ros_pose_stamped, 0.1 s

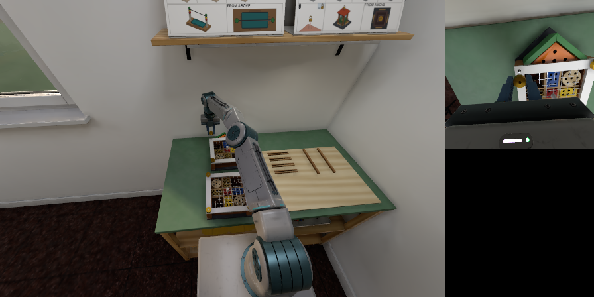R 765 163 142, 1 1 -100, 1 -100 -1, 25. Base. Camera 4 144 773, 69 -5 -72, -7 -100 0
pose: {position: {x: 0.7648, y: 0.1628, z: 0.1420}, orientation: {x: -1.000, y: -0.005, z: -0.004, w: 0.003}}
gripper: {position: 0.0245}
base: {forward: 0.0000, left: 0.0000, turn_left: 0.000}

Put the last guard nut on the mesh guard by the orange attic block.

pose: {position: {x: 0.7649, y: 0.1627, z: 0.1376}, orientation: {x: -1.000, y: -0.005, z: -0.004, w: 0.003}}
gripper: {position: 0.0133}
